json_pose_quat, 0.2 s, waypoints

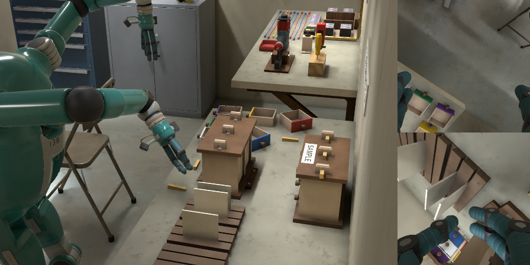R 568 -110 118, 60 -39 -70, -27 73 -63, 13, tips 0 -16 146, 12 15 146, -12 15 147. L 352 465 284, 0 0 -100, -41 91 -1, 126, tips 0 75 145, 12 -74 147, -12 -74 147. Base. Camera 763 -1442 885, -10 89 -44, 99 11 -2
{"right": {"position": [0.568, -0.110, 0.118], "rotation": [0.259, -0.233, 0.893, -0.287], "gripper": 0.013, "thumb": [0.000, -0.016, 0.146], "index": [0.012, 0.015, 0.146], "middle": [-0.012, 0.015, 0.147]}, "left": {"position": [0.352, 0.465, 0.284], "rotation": [0.002, -0.209, 0.978, -0.002], "gripper": 0.126, "thumb": [0.000, 0.075, 0.145], "index": [0.012, -0.074, 0.147], "middle": [-0.012, -0.074, 0.147]}, "base": [0.000, 0.000, 0.000]}

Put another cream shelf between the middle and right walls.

{"right": {"position": [0.576, -0.169, 0.129], "rotation": [0.200, -0.152, 0.944, -0.215], "middle": [-0.012, 0.014, 0.147]}, "left": {"position": [0.352, 0.465, 0.285]}}
